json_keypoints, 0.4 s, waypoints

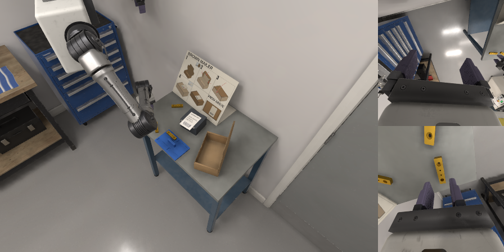R 234 -163 932, 0 0 -100, -99 -13 0, 36. L 400 378 1274, 0 0 -100, 0 -100 0, 94. Base. Camera 116 -1109 1949, 23 56 -79, 92 -39 -1
{"right": {"points": [233.8, -162.8, 1051.6, 261.6, -158.9, 931.6, 206.2, -166.3, 931.6]}, "left": {"points": [400.1, 378.5, 1394.2, 400.1, 321.4, 1274.2, 400.1, 435.4, 1274.1]}, "base": [0.0, 0.0, 0.000]}

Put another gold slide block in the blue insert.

{"right": {"points": [234.0, -163.0, 988.1, 261.7, -159.1, 868.1, 206.3, -166.5, 868.1]}, "left": {"points": [400.0, 378.5, 1394.1, 400.0, 321.5, 1274.1, 400.0, 435.5, 1274.1]}, "base": [-0.1, -0.1, 0.000]}
